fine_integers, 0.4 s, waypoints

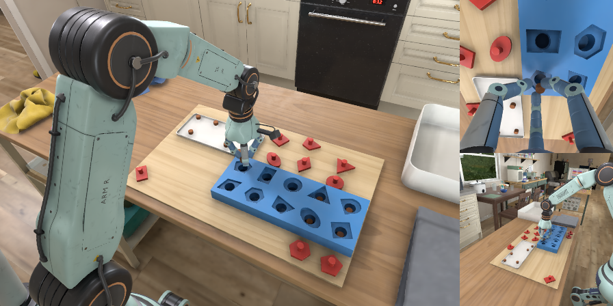R 449 -34 881, 2 0 -100, -88 47 -2, 18, tips 0 -16 146, 15 8 146, -16 8 147. Base. Camera -78 -353 1526, 57 40 -71, 50 -86 -8
44929,-3437,88060,-16034,26821,-239,1781,0,-1583,14623,1494,834,14645,-1566,841,14652,0,0,0

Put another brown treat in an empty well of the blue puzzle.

40273,-12634,87745,-13449,28219,-475,1624,0,-1589,14553,1330,775,14564,-1380,775,14557,-7,-13,0
